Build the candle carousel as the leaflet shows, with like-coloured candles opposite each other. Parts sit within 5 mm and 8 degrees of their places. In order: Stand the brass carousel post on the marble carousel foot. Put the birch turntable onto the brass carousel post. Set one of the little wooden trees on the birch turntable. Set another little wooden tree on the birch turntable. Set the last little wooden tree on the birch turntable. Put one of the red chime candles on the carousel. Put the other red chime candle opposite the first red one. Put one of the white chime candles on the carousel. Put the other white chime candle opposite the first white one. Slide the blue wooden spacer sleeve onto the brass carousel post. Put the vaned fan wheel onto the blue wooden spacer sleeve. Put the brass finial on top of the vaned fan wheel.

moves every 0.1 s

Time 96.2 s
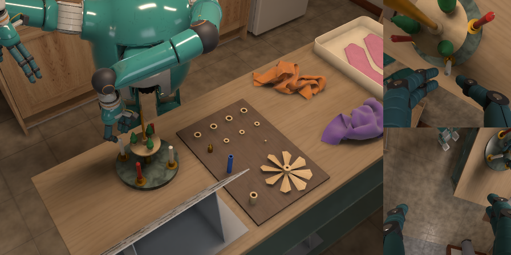C548 R372686473500600500584500445126t500425646i512574647m488574647e325663520 L439740460502600508457508410028t500523645i512478646m488478647e504670490

L516451510500497500500
L522454513500497500500
L529458515500496500500
L536464516500496499500
L542471516500496499500
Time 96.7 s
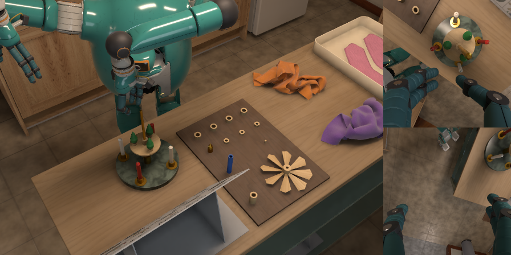C548 R372686473501600500584500445126t500425646i512574647m488574647e325663519 L453716467501600507463507407028t500523645i512478646m488478647e518656498

L546479514500495500500
L550488511500495500500
L553496507501495499500
L554504503501495499500e541503519
L553510498500495499500e539506520
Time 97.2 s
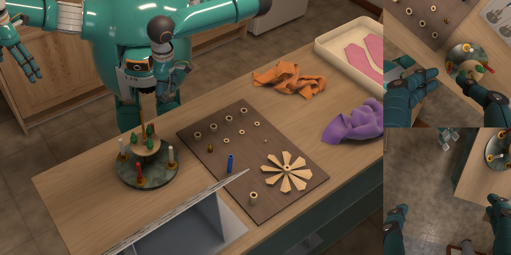C548 R372685473501600500584500445126t500425646i512574647m488574647e325663520 L480711472501600507472507404028t500523645i512478646m488478647e542654508

L550516494499495500500e535510517
L549522491500494500500
L545524487500495499500
L543527483500495499500
L540530481499495499500
